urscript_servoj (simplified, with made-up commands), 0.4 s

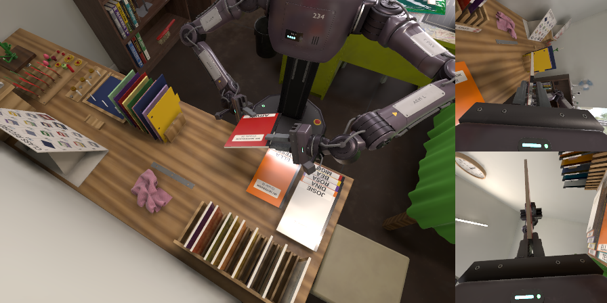R joints 25 56 -81 108 52 37 -40, 443 -74 166, 49 70 53, 39 37 -84, 7. L joints 98 48 -96 89 -27 46 -41, 570 29 270, 1 -92 -39, -39 -36 84, 19. Torso joints 623. Base. Camera 929 99 950, -37 -23 -90, -40 92 -8
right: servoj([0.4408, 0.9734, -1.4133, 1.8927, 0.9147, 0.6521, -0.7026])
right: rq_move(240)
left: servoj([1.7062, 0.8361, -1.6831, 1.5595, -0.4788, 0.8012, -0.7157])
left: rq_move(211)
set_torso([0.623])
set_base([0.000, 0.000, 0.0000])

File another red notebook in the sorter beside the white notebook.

right: servoj([0.4400, 0.9733, -1.4121, 1.8907, 0.9144, 0.6544, -0.6971])
right: rq_move(210)
left: servoj([1.6950, 0.8236, -1.6783, 1.5604, -0.4708, 0.7824, -0.7104])
left: rq_move(254)
set_base([0.000, 0.000, 0.0002])
